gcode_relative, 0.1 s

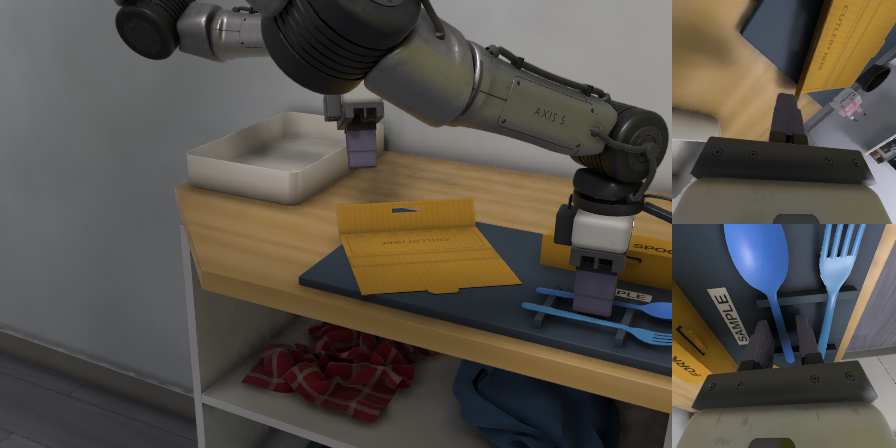R 605 -318 32, 0 0 -100, -66 -75 0, 30. L 460 33 94, -7 -42 -91, -15 -89 42, 0. Base. Camera 112 -954 421, 28 88 -38, 95 -30 0

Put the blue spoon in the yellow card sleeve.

T1 G91 G1 X0.0 Y0.0 Z0.0 A0.0 B0.0 C0.0 S9.0
T2 G91 G1 X0.0 Y0.0 Z0.0 A0.0 B0.0 C0.0 S0.1
